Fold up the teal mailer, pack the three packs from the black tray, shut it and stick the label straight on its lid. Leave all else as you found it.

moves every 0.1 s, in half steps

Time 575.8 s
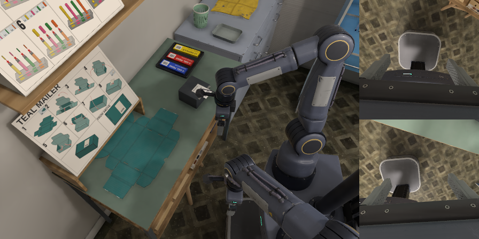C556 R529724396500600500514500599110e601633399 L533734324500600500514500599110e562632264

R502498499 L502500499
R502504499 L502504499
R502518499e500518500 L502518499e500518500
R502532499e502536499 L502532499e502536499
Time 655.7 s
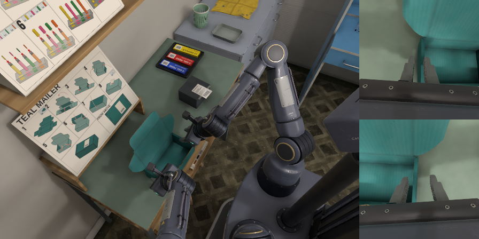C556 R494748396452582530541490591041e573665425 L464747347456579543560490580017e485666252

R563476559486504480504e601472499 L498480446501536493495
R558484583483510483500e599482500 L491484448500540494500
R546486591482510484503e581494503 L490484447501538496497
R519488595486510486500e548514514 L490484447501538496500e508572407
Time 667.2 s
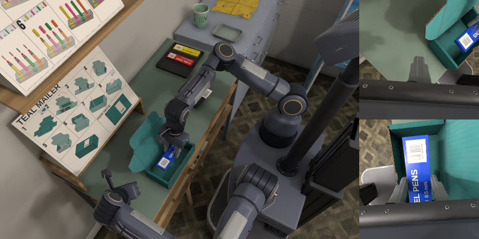C556 R479748374486597478416500554043e533690451 L442738337503581559596481521000e507703263

R503558503
R502570501
R503562500500500500500e487536500
R503548500
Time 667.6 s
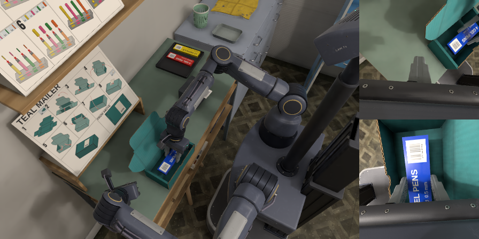C556 R479761374486597478416500554043e531695452 L442738337503581559596481521000e507703263

R504540501
R503528503500500500500
R503522500500500500511
R502512501
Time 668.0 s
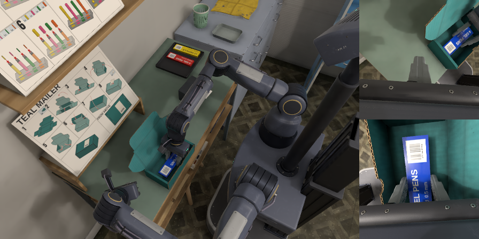C556 R480768374486597478416500554043e530699452 L442738337503581559596481521000e507703263

hold
hold
R503490500
R503452500
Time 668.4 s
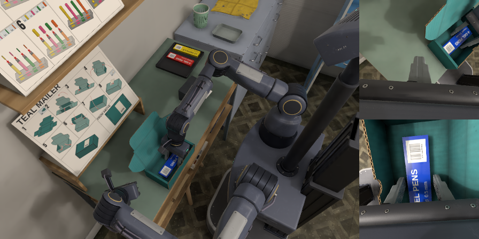C556 R480768374486597478416500554054e530699452 L442738337503581559596481521000e507703263

R503410503e511462499
R509392511e519456508
R521398525
R540434555
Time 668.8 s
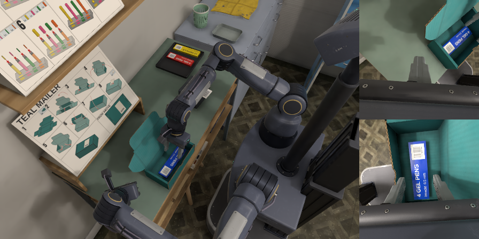C556 R481749376486597478416500554054e534690454 L442738337503581559596481521000e507703263

R558472580
R568492597e566488590
R569496598e573494588
R567496594e578496579
